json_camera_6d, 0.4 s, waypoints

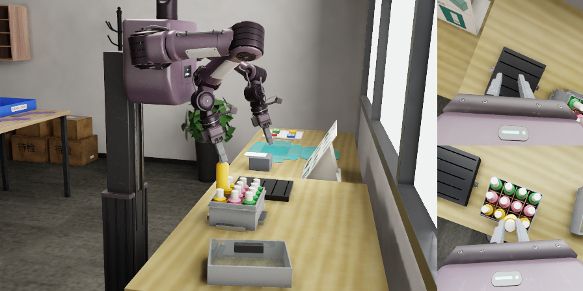R 14 41 1618, 31 91 28, 20 22 -96, 23. L 211 -21 1959, 32 92 23, 9 22 -97, 35. Base. Camera 624, 2 -97 -23
{"right": {"position": [0.014, 0.041, 1.618], "rotation": [0.928, -0.355, 0.110, 0.197, 0.221, -0.955], "gripper": 0.023}, "left": {"position": [0.211, -0.021, 1.959], "rotation": [0.943, -0.333, 0.010, 0.087, 0.216, -0.972], "gripper": 0.035}, "base": [0.000, 0.000, 0.000]}

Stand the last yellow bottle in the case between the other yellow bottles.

{"right": {"position": [0.018, 0.083, 1.624], "rotation": [0.925, -0.362, 0.119, 0.210, 0.225, -0.951], "gripper": 0.018}, "left": {"position": [0.211, -0.022, 1.957], "rotation": [0.943, -0.334, 0.008, 0.086, 0.218, -0.972], "gripper": 0.035}, "base": [0.000, 0.000, 0.000]}
